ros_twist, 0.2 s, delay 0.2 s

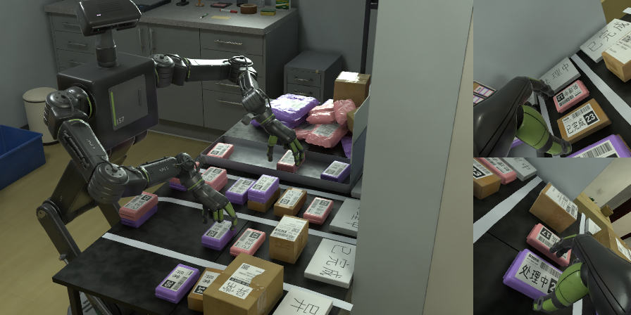R 449 -4 63, 7 1 -100, 99 13 7, 84, tips 15 -3 125, 24 96 126, 6 96 125, -10 40 66, -22 39 60. L 518 281 182, 8 1 -100, -99 -14 -8, 84, tips 15 3 124, 24 -96 126, 7 -97 125, -10 -40 66, -21 -39 60. Base. Camera 1377 -1248 1073, -51 74 -45, 83 56 -2

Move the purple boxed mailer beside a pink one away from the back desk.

right_twist: {linear: {x: 0.000, y: -0.001, z: -0.050}, angular: {x: 0.00, y: 0.00, z: 0.00}}
right_gripper: {position: 0.084}
right_thumb: {thumb_x: 0.000, thumb_y: 0.000, thumb_z: 0.000}
right_index: {index_x: 0.000, index_y: 0.000, index_z: 0.000}
right_middle: {middle_x: 0.000, middle_y: 0.000, middle_z: 0.000}
right_ring: {ring_x: 0.000, ring_y: 0.000, ring_z: 0.000}
right_little: {little_x: 0.000, little_y: 0.000, little_z: 0.000}
left_twist: {linear: {x: 0.000, y: 0.000, z: 0.000}, angular: {x: 0.00, y: 0.00, z: 0.00}}
left_gripper: {position: 0.085}
left_thumb: {thumb_x: 0.000, thumb_y: 0.000, thumb_z: 0.000}
left_index: {index_x: 0.000, index_y: 0.000, index_z: 0.000}
left_middle: {middle_x: 0.000, middle_y: 0.000, middle_z: 0.000}
left_ring: {ring_x: 0.000, ring_y: 0.000, ring_z: 0.000}
left_little: {little_x: 0.000, little_y: 0.000, little_z: 0.000}
cmd_vel: {linear: {x: 0.000, y: 0.000}, angular: {z: 0.00}}
